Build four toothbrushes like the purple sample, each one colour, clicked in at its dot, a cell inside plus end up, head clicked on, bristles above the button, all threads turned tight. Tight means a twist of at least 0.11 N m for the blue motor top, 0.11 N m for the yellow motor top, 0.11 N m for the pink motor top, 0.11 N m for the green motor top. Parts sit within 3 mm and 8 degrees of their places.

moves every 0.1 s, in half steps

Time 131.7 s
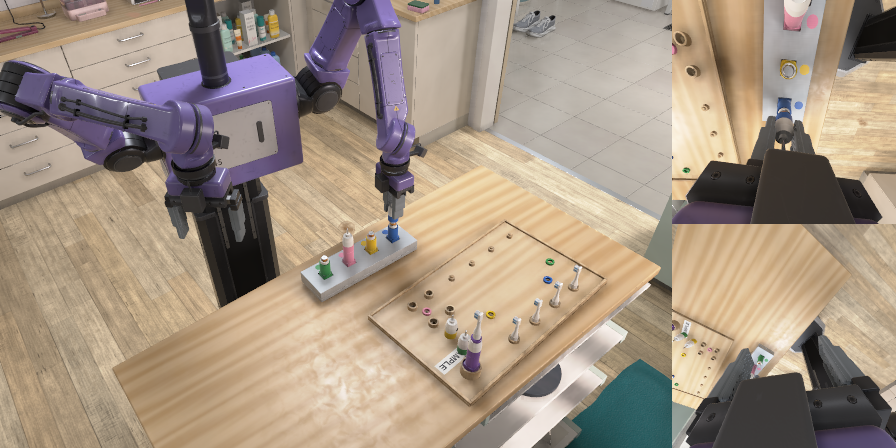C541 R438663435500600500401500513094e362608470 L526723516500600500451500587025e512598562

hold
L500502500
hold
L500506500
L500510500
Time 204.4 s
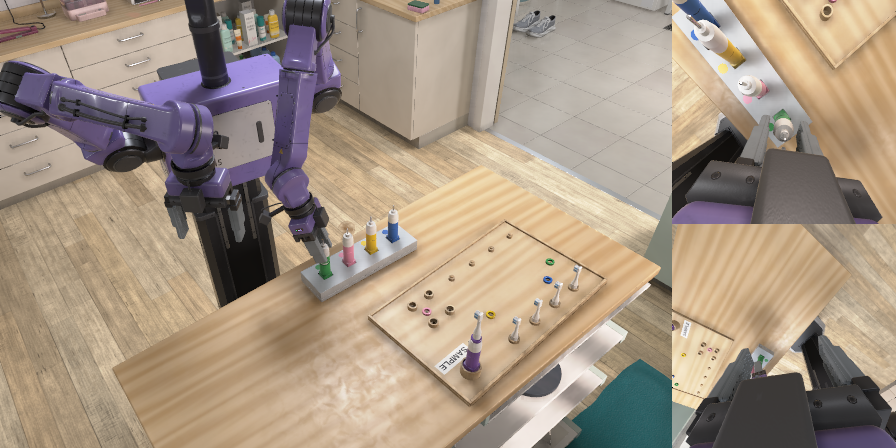C541 R438663435500600500401500513094e362608470 L483727486530595494479500402040e482603531

L500500500502498516500
L500500500504500527500
L499500502507500536500e617514508
L499500502509500542500
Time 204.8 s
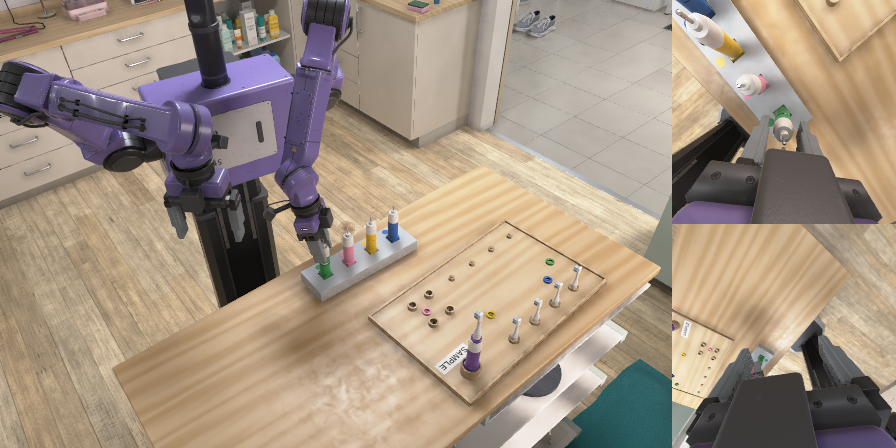C541 R437663435500600500401500513094e362608470 L483727486517598496479500402040e491604532

L500500500508500539500
L502500501506500530500
L500500500503482521500
L497500501501448510500e507500504
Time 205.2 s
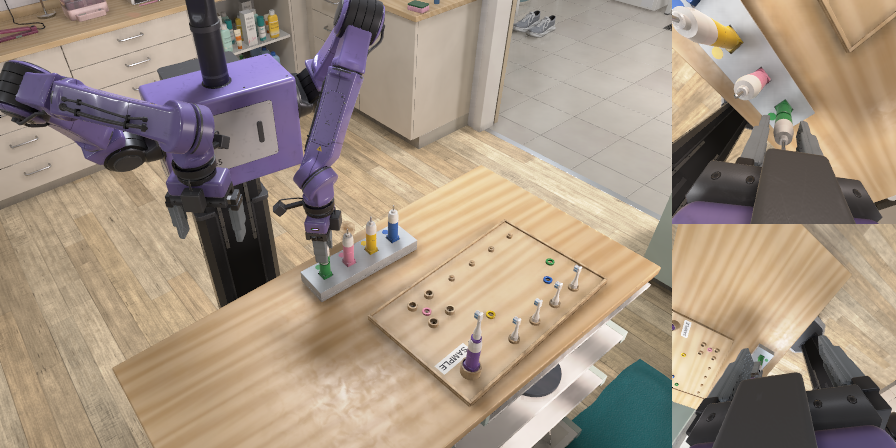C541 R438663435500600500401500513094e362608470 L483727486501600500482500402040e508607534

L497500501499414504500
L497500501499392502500
L500498500500402500500
L500498500500434500500
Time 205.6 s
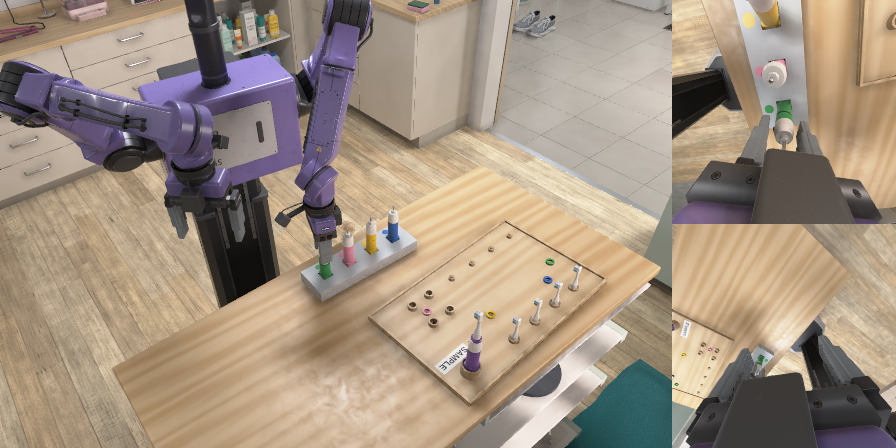C541 R438663435500600500401500513094e362608470 L483727486500600500532500405040e502605534

L503498499500466500500
hold
L501500498500496500460
L500500500
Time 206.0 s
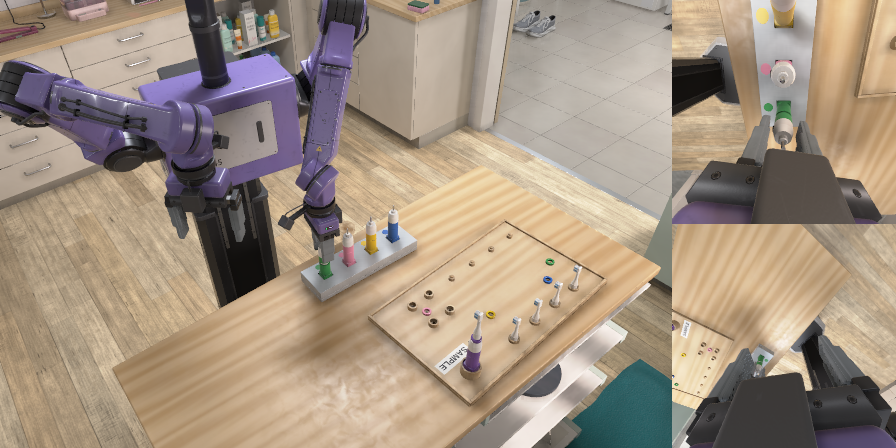C541 R438663435500600500401500513094e362608470 L483727486500600500541500409026e499604534

hold
hold
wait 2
L500500500500546500500e531510501
L500500500500590500500
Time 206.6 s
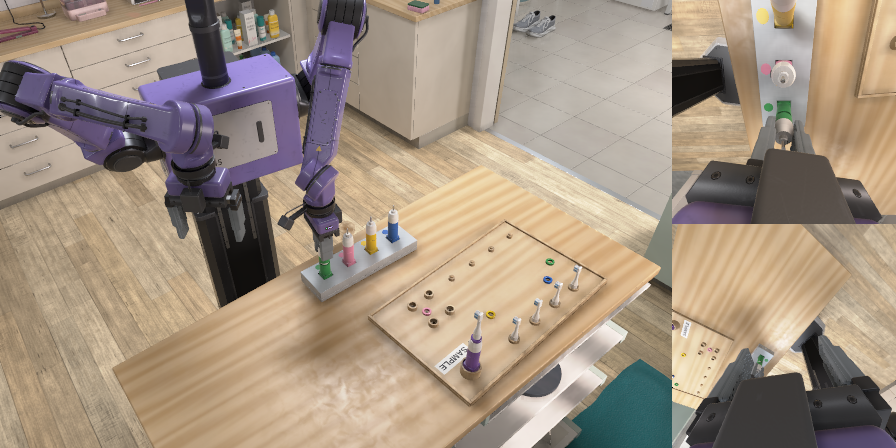C541 R438663435500600500401500513094e362608470 L483727486500600500539500408025e499604534

L500500500500630500500e579528504
L500500500500646500500
L500500500500650500500e590544505
L500500500500652500500
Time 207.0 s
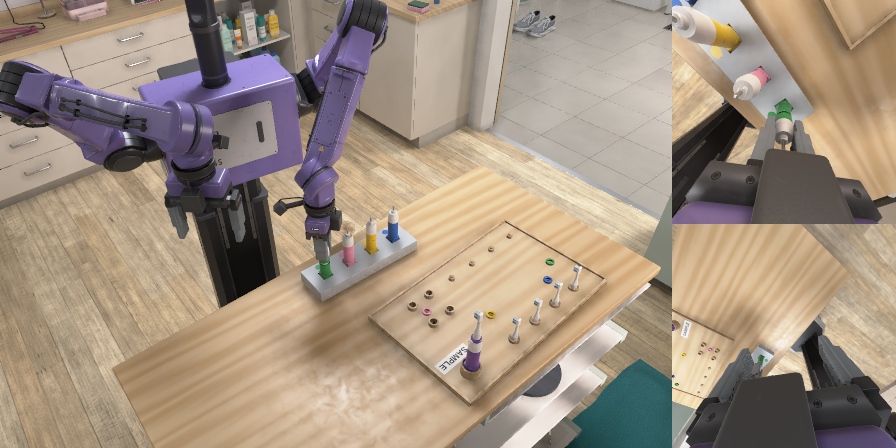C541 R438663435500600500401500513094e362608470 L483727486500600500470500405025e511609534

L500500500502652501500
L500500500502652501500e579556504
L500500500500652500500
L499500502500652500500e570562506
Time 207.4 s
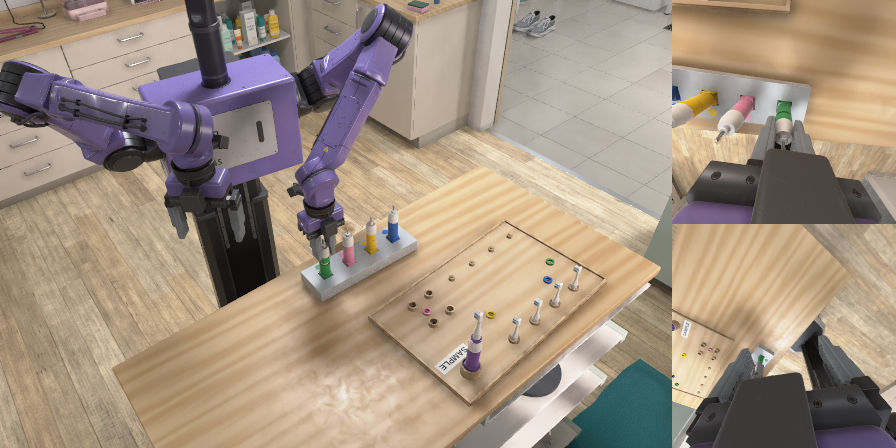C541 R438663435500600500401500513094e362608470 L483727486500600500411500455025e523616535

L499500502500652500500
L500500500501654498500e558562507
L500500500501654498500
L500500500501654498500e546560504
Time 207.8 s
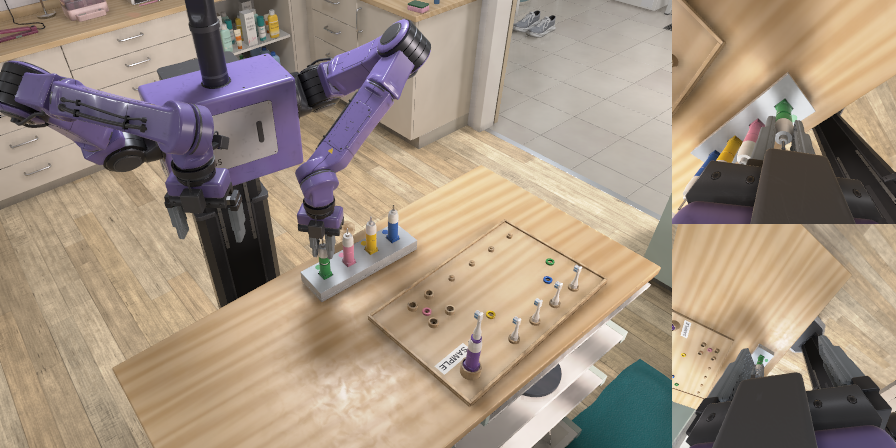C541 R438663435500600500401500513094e362608470 L483727486500600500406500534025e532625536

L502500501500652500500
L502500501500652500500
L502500501500652500500e532552507
L502500501498652499500
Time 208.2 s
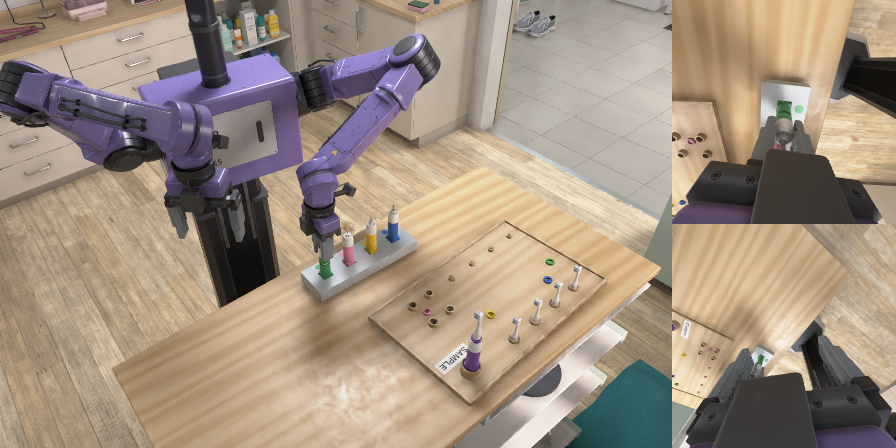C541 R438663435500600500401500513094e362608470 L483727486500600500458500591025e538634536

L502500501498654499500e526552505
L502500501498654499500
L500500500500654500500e521548502
L500500500500652500500
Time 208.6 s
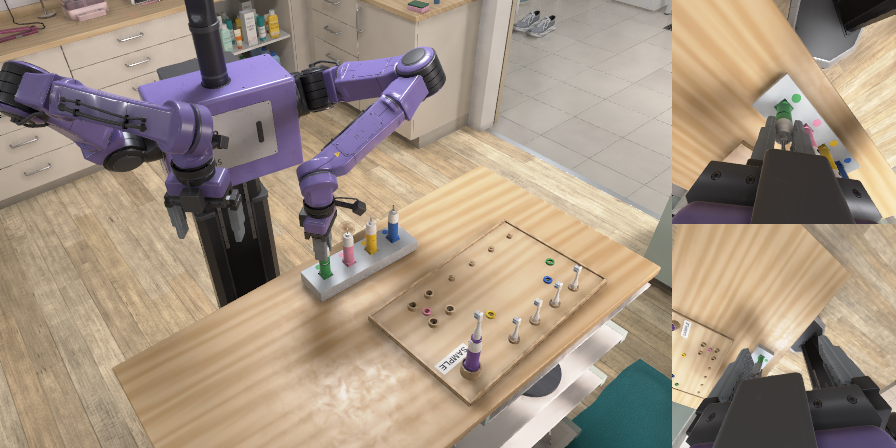C541 R438663435500600500401500513094e362608470 L483727486500600500537500593025e542641537

L501500498500652500500e518546505
L501500498498648499500
L501500498498620499500
L501500498498586499510
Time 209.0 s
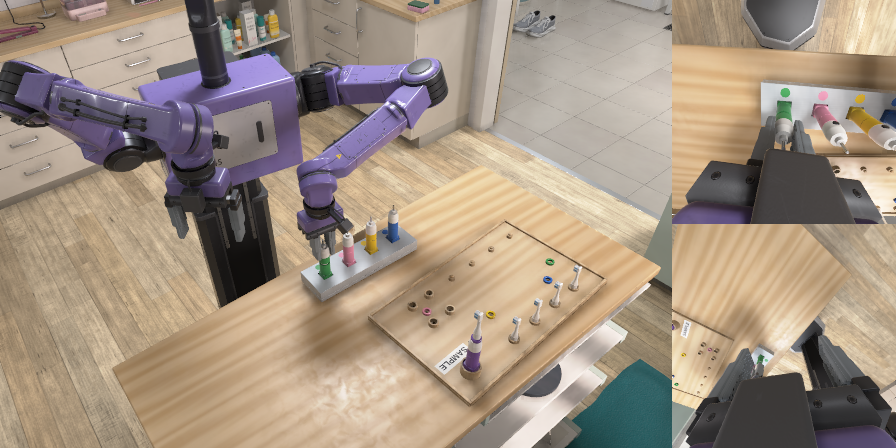C541 R438663435500600500401500513094e362608470 L483727486500600500591500541025e544647538

L501500498500548500508
hold
hold
L499500502500494500500e503506502
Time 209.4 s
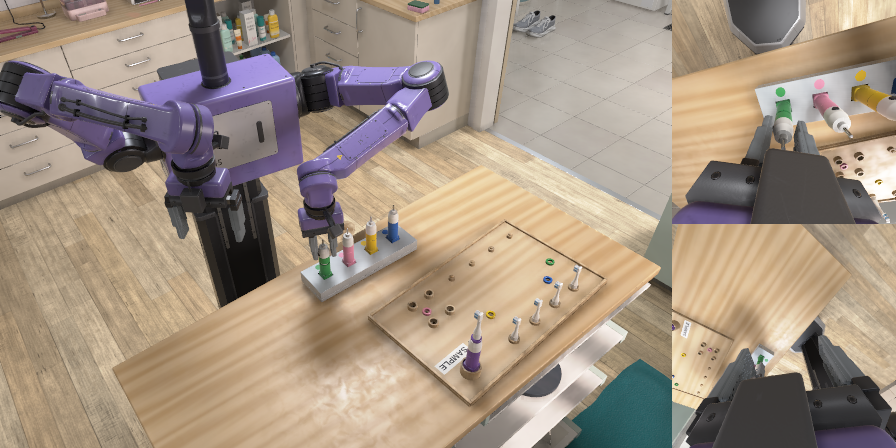C541 R438663435500600500401500513094e362608470 L483727486500600500598500521033e544648538

L499500502500454500500e498496499
L499500502500410500500
L500500500500372500500
L500500500500354500500e487456498
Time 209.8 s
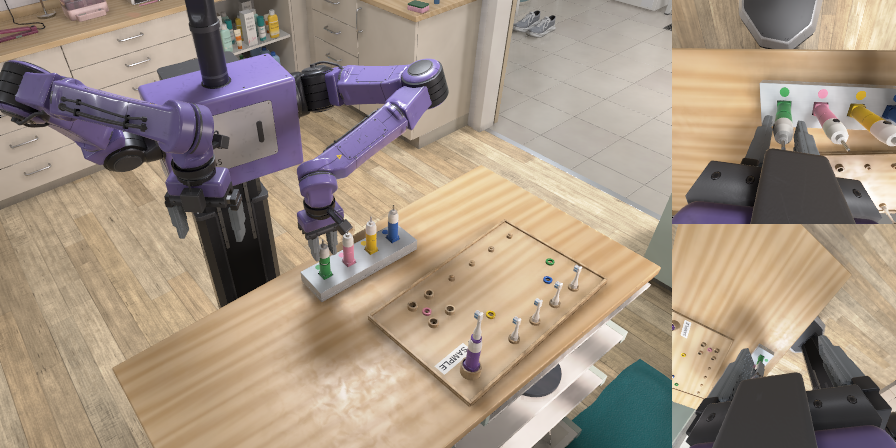C541 R438663435500600500401500513094e362608470 L483727486500600500585500553033e544646537

L500500500500346500500e485458497
L500500500500344500500
L500498500500344500500e481456497
L500500500500344500500
